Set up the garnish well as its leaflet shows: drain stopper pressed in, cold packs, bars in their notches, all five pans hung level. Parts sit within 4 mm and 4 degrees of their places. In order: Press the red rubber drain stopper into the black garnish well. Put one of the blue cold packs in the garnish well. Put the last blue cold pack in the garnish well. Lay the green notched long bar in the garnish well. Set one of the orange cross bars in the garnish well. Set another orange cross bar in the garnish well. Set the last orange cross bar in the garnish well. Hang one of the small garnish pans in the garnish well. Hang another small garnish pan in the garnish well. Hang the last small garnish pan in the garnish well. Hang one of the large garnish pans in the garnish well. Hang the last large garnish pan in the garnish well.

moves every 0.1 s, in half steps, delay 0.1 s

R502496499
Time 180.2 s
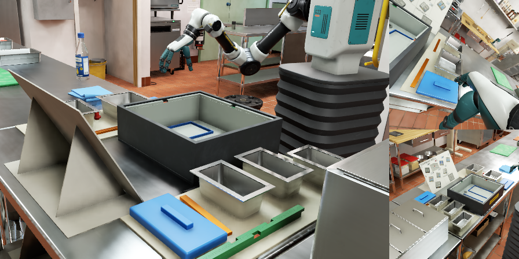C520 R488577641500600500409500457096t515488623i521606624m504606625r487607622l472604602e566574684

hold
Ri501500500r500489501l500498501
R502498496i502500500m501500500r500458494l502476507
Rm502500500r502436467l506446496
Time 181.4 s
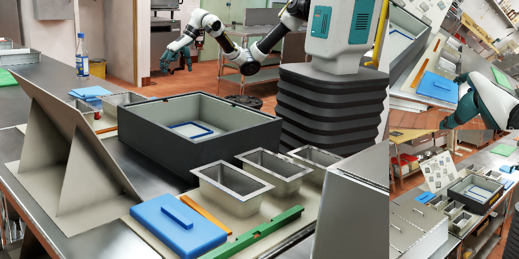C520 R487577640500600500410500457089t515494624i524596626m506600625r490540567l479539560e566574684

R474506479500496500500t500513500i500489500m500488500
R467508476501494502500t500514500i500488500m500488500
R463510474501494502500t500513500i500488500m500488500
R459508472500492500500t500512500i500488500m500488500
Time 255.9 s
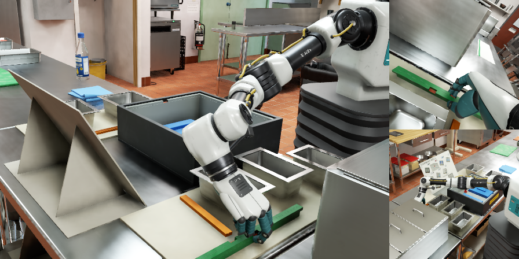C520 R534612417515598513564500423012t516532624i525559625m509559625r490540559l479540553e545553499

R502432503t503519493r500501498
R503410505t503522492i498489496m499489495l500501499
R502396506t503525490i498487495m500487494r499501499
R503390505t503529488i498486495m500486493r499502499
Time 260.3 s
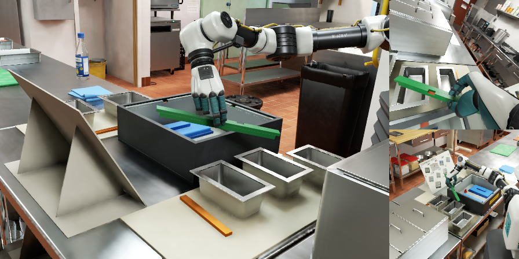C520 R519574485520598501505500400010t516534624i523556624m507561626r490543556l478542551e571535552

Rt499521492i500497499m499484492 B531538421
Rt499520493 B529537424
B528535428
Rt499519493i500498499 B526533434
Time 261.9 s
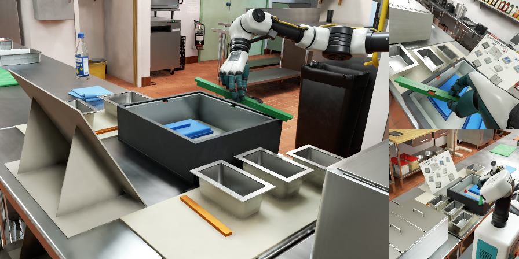C520 R540574540518598490451500413010t515534624i523556624m507561626r490543556l478542551e620535569

hold
R497496495498502501500
R486498493496506501500
R472500487494510502500
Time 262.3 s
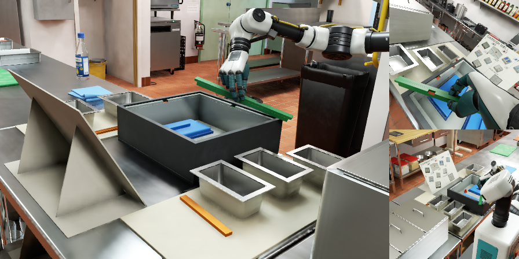C520 R539574540518598490451500413010t515534624i523556624m507561626r490543556l478542551e620535569

R466500484494514502500
R463500481494518502500
R464500483494524502500
R466498484492530503500
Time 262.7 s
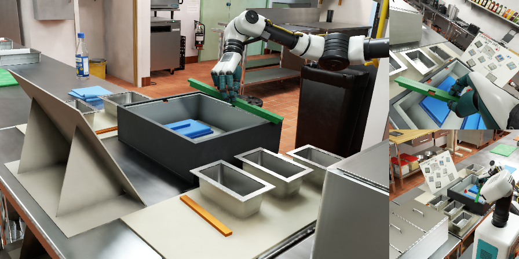C520 R532575537516597484443496418010t515534624i523556624m507561626r490543556l478542551e615541560

R465498487492534503500
R468498488493536504500
R468500488493538504500
R472500490493540504500
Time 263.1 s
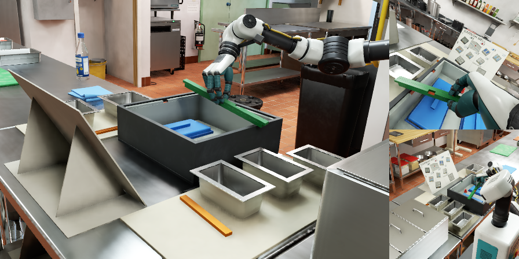C520 R524576534510597476427491433010t515534624i523556624m507561626r490543556l478542551e615543558

R473498492494540506500
R475498495494540506500
R479498497494540506500
R483500499494542506500i500498500m498482490
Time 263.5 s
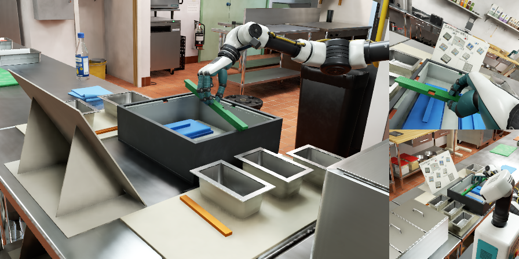C520 R517577532500596471412486455010t515534624i523556624m507561626r490543556l478542551e618545562

R486498500496540508500
R488498503496540508500
R491500504496540508500
R493500507496540508500t498521492m502484492
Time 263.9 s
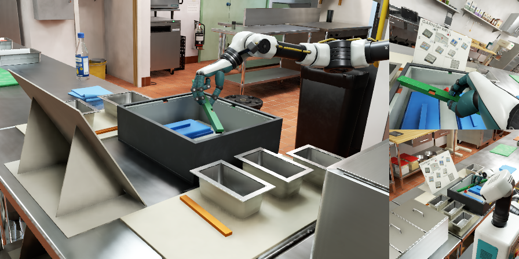C520 R512577533487594469403481482010t515534624i523556625m504560625r490543556l478542551e622545567

R496500508497540507500
R499498510497540507500
R502500511498540508500t497520492m498483491
R503500512498538508500
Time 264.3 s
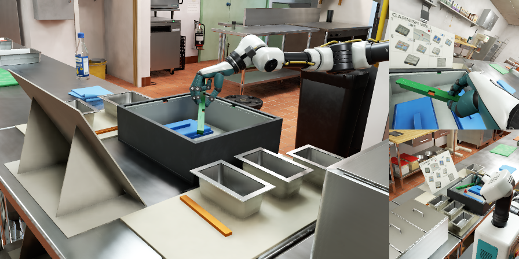C520 R510578535475593473403476509010t515534624i523556625m508561626r490543556l478542551e624547569

R502500513498540508500t497518493i500499499
R502500513498540508500
R502498513501540509500t498520492
R503498512501538509500t498523491i500497499m501483491
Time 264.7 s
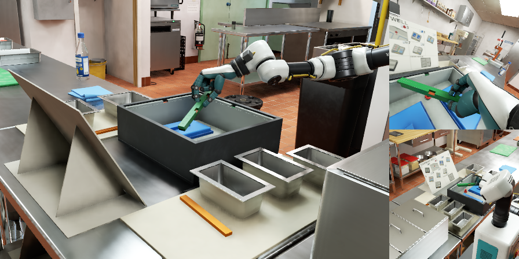C520 R509579538463591480411471535010t515533624i523556624m504560625r490543556l478542551e626554567

R502500511502538506500t498525490i500496499m501482491
R502506506502536506500t498526489i500495499m501481490
R501512502502532503500
R502510499501528502500t498525490i500496499
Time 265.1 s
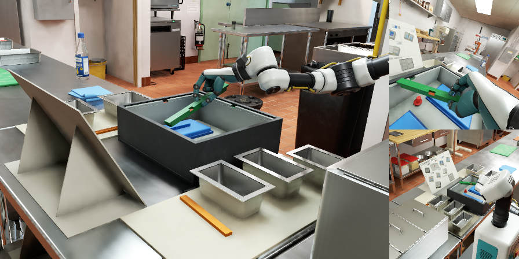C520 R509580541455589492425467557010t514534624i523556625m504560625r490543556l478542551e625563558

R503500498500524500500t498524491i500497499m502482491
R503496498500518500500t498522491i500498499
R503494498501512502500t498521492i501499499m501483491
R503496498501508502500t498519493i501500500m498483492
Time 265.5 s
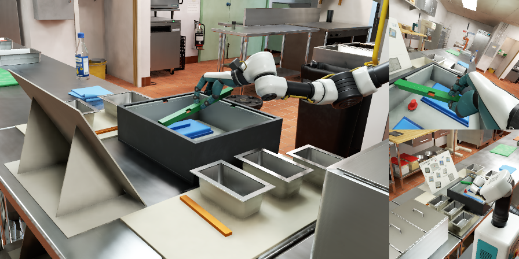C520 R509582541454589499435467569010t514534624i523555625m507561626r490543556l478542551e623569548

Rt498518493i500501500m498484491
hold
R504494499500502500500t498517494i500501500
Rt498519493m498483491
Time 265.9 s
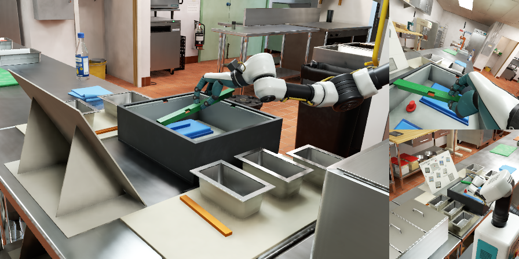C520 R509582541453588502438466571010t514533624i523556624m507561626r490543556l478542551e622570545

Rt499522491i500499500m498481490
Rt499523491i500498500
Rt500525490i500497499m498480489
R503494501
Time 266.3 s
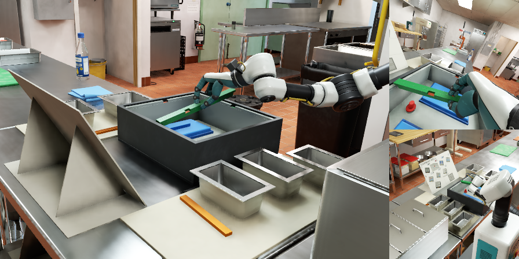C520 R509582541453588502439466571010t514533624i523556624m509561625r490543556l478542551e622570545

R501494502t500523491i500499500m495481490
Rt500522492i500501501
Rt501521493m496482491
Rt501520493
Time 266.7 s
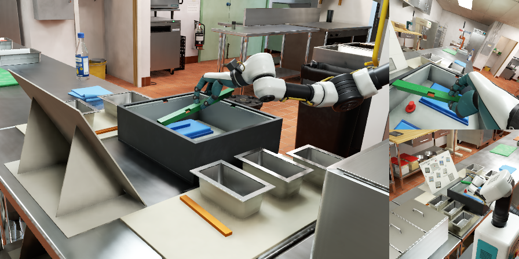C520 R508582541453588502439466571010t513533624i523555625m505561625r490543556l478542551e622570545

Rt500520493m500483492
Rt499518493m498484492
R504494502499498503500t498516494m498485493
R505492504496496508500m499486494
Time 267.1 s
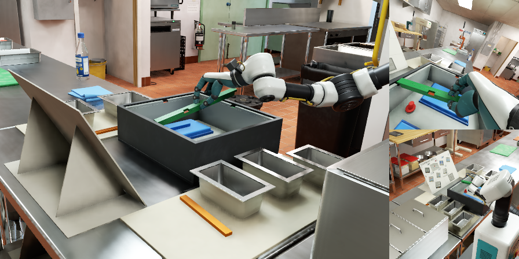C520 R508582541453588502439466571010t515533624i523556625m506560626r490543556l478542551e622570545

R505492504493494512500m499485493
R507494503493494512500t499517494
R507494503495496511500
hold
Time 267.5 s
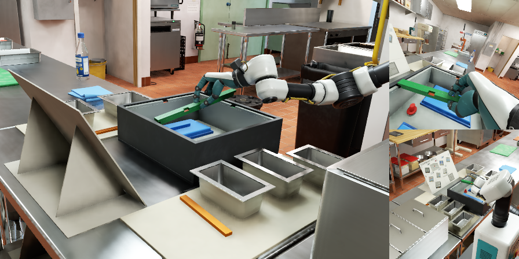C520 R508581542448585497438465570010t515533624i523556625m506560626r490543556l478542551e624569551

hold
hold
hold
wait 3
R503494498494500494500
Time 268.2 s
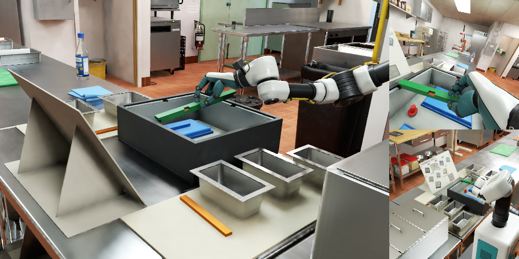C520 R509581542446584496439464570010t515533624i523556625m506560626r490543556l478542551e625568553

R502494499486500490500
R503492501481500486500
R504494502480502484500
R504492499481502486500
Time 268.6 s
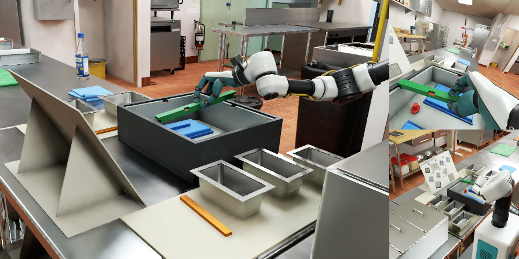C520 R509581541451586489437473573010t515533624i523556625m506560626r490543556l478542551e624566553

R504494499481502486500
R504494499481502486500
R503492501481504486500
R503494501481504486500
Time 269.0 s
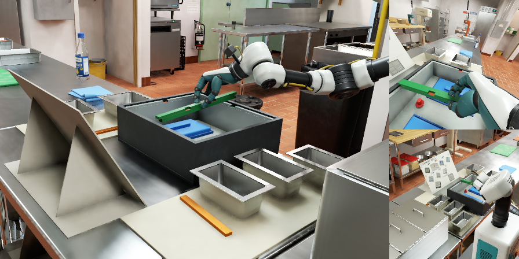C520 R509581541459589478436490576010t515533624i523556625m506560626r490543556l478542551e622563554

R503494501485504488500
R504494499491502494500
R504494499496502498500
R504494499500502500500
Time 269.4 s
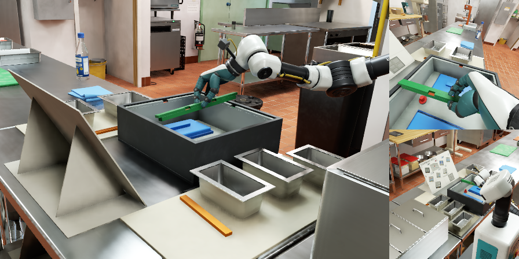C520 R509581541466589470438503578010t515533624i523556625m506560626r490543556l478542551e619560552

hold
R503496498501502502500
hold
hold
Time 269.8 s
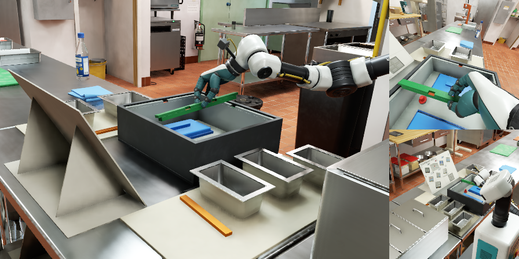C520 R509581541465589470439503579010t515533624i523556625m506560626r490543556l478542551e619561552

hold
R503496501
R504500502498500501500
R504504502
R504506499
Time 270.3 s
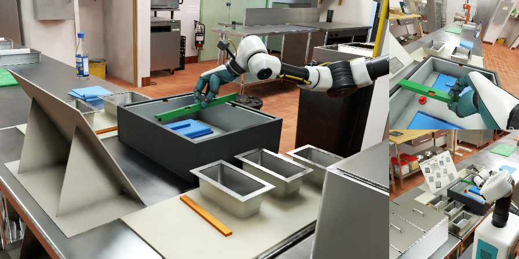C520 R509582541465589470439503579010t515533624i523556625m506560626r490543556l478542551e619561552

R504506499
R504508499
R504506499
R503506498
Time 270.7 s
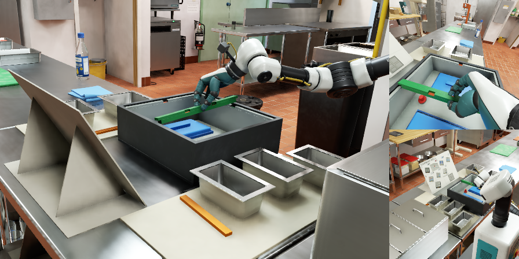C520 R509584541465588470439503579010t515533624i523556625m506560626r490543556l478542551e620561552

R502504499
R501500497
R501498497498500501500
R502502499496500505500
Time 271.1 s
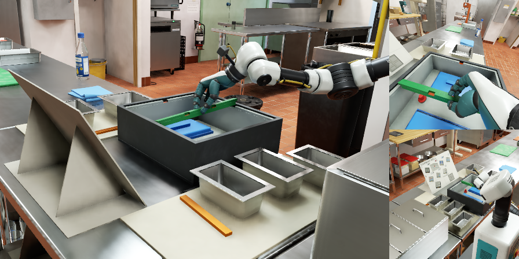C520 R509586541465588470439503579010t515533624i523556625m506560626r490543556l478542551e620562551

R504508499494500506500
R506508501494500506500
R506504501496500505500
hold
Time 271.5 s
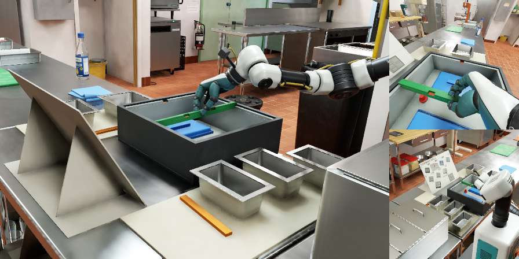C520 R509588541462586467439503579010t515533624i523556625m506560626r490543556l478542551e622563554

R503496501t498518494
R499496503502500503500
R501496502507500507500
R504498499515502512500
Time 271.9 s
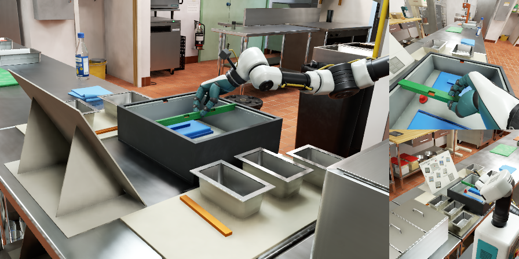C520 R509588541460585467439502579010t514533624i523556625m506560626r490543556l478542551e622563555

R506500498520500516500t498517494
R505502497518500517500
R505502497513500513500
R505502497t498516494m499486493
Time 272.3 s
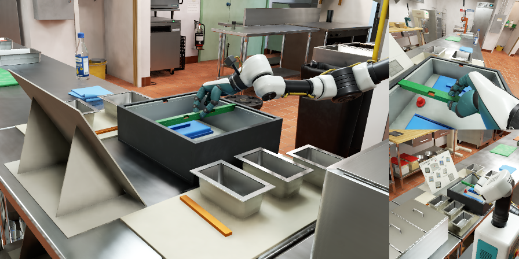C520 R509589541452585476439488579010t514533624i523556625m506560626r490543556l478542551e625566554

hold
hold
R504496499t499517494
Rt499519493i500499499m500485493
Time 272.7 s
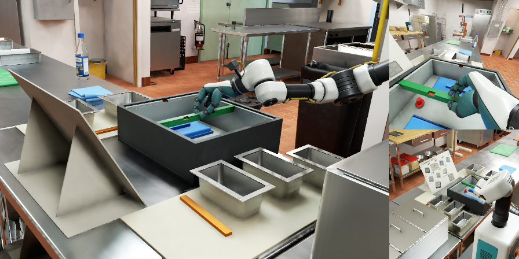C520 R509590541450584479440484578010t514533624i523556625m505560626r490543556l478542551e626568554

Rt499520493
hold
Rt499521492i500497499m501484492
Rt499523491m501483492
Rm500483491
